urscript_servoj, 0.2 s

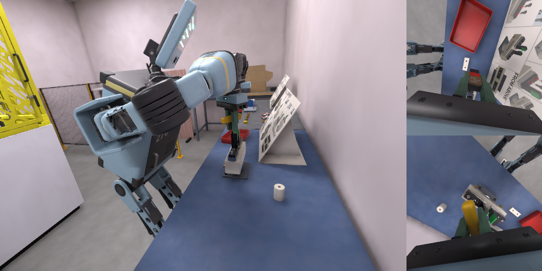R joints 130 24 -82 103 -73 101 -152, 435 -69 217, 0 0 -100, -81 59 0, 17. L joints 141 52 -92 120 113 -97 -17, 400 220 220, 0 0 -100, 100 6 0, 24. Torso joints 423. Base. Camera 595 -678 430, -39 85 -35, 92 38 -10
servoj([2.2606, 0.4254, -1.4256, 1.8054, -1.2812, 1.7550, -2.6615]) # right
rq_move(215) # right
servoj([2.4552, 0.8991, -1.6079, 2.0860, 1.9716, -1.7015, -0.2986]) # left
rq_move(200) # left
set_torso([0.423])
set_base([0.000, 0.000, 0.0000])

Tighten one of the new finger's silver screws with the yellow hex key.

servoj([2.2867, 0.4302, -1.4733, 1.8076, -1.2637, 1.7159, -2.1782]) # right
rq_move(255) # right
servoj([2.4478, 0.9000, -1.6124, 2.0870, 1.9667, -1.6964, -0.3004]) # left
rq_move(255) # left
set_torso([0.425])
